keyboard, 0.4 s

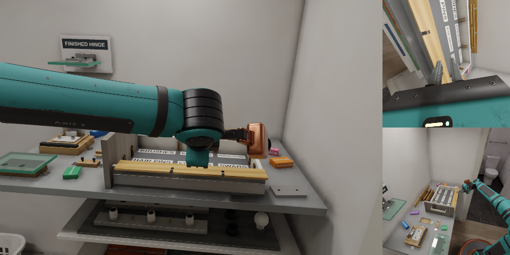R 28 262 569, 5 65 76, 5 -76 65, 20. Base. Camera 398, 1 32 95, 100 -3 0

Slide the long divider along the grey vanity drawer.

> a16 f39 s15 i22 l2
